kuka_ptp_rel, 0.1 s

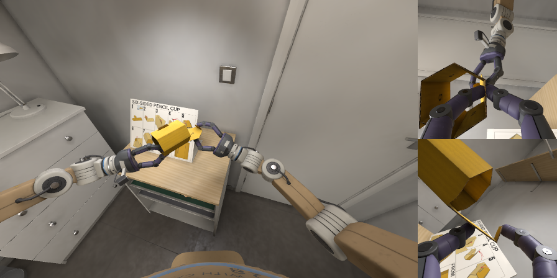R joints 28 11 -34 79 -24 19 70, 509 30 305, 47 85 25, 54 -50 68, 33, tips 0 -25 146, 0 24 147. L joints 37 58 -61 101 -8 36 62, 415 141 289, 27 -96 1, -13 -5 -99, 0, tips 0 3 145, 0 -8 146. Torso joints 587. Camera 98 -1 660, 72 -2 -70, -3 -100 0

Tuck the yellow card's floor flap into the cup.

R: PTP_REL {A1 1.96, A2 1.28, A3 -1.22, A4 1.05, A5 -0.98, A6 -1.57, A7 -1.83}
R: GRIP(32.3)
L: GRIP(0.3)
